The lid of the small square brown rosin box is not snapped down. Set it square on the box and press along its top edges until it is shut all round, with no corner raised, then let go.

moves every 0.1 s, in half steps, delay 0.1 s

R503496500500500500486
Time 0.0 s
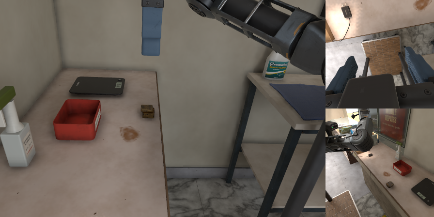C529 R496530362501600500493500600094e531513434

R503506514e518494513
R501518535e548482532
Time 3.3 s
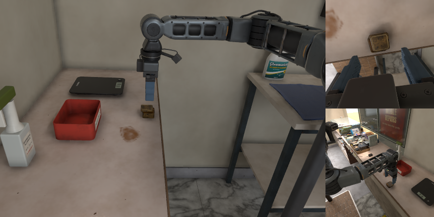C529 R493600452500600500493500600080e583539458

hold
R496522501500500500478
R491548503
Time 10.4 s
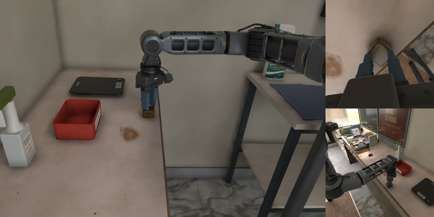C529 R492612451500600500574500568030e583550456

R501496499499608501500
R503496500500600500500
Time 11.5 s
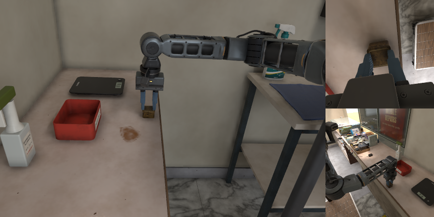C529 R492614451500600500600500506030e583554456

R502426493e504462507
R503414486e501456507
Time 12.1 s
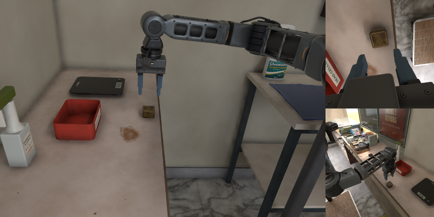C529 R493595447499600500600501506061e583544457

hold
hold
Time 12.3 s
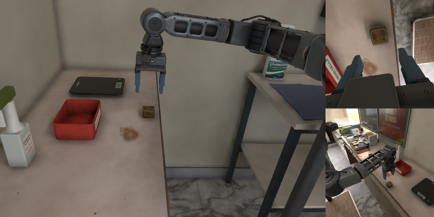C529 R493595447499600500600501506070e583544457

hold
hold
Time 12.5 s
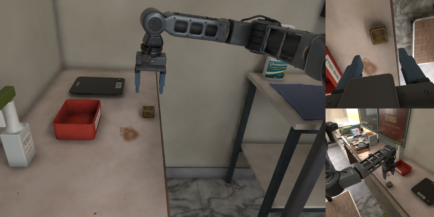C529 R493595446499600500600501506070e583544457

hold
R501498499
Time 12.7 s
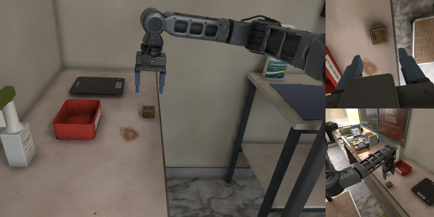C529 R493595446499600500600501506070e583544457

hold
hold
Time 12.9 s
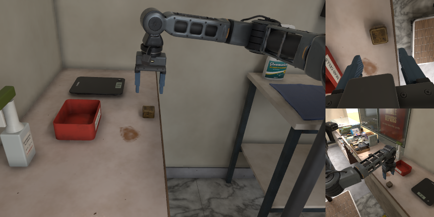C529 R493595446499600500600501506070e583544457

hold
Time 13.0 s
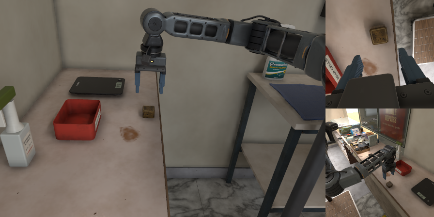C529 R493595446499600500600501506070e583544457

hold
hold
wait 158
done
